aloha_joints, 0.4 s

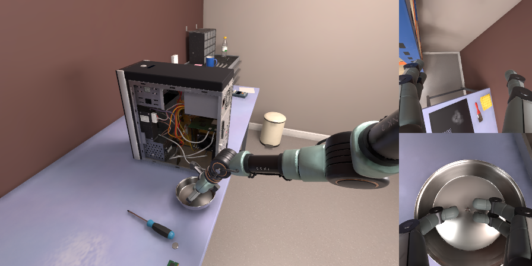R joints -6 36 69 -140 36 -91, 454 -532 24, 49 -11 -87, -22 -98 0, 19, tips 0 -19 129, 12 18 131, -12 18 131. L joints 28 101 100 -108 89 -1, 462 639 677, 47 49 -73, 88 -20 43, 126, tips 0 75 145, 12 -74 147, -12 -74 147. Torso joints 937. Camera 250 -22 631, 29 -80 -52, -94 -34 1
[0.484, 1.771, 1.753, -1.891, 1.547, -0.018, 1.00, 0.000, 0.075, 0.145, 0.012, -0.074, 0.147, -0.012, -0.074, 0.147, -0.113, 0.621, 1.199, -2.449, 0.636, -1.586, 0.15, 0.000, -0.019, 0.129, 0.012, 0.018, 0.131, -0.012, 0.018, 0.131, 0.937]

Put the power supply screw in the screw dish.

[0.488, 1.768, 1.754, -1.894, 1.551, -0.019, 1.00, 0.000, 0.075, 0.145, 0.012, -0.074, 0.147, -0.012, -0.074, 0.147, -0.169, 0.666, 1.300, -2.459, 0.667, -1.506, 0.19, 0.000, -0.021, 0.129, 0.012, 0.020, 0.131, -0.012, 0.020, 0.131, 0.937]
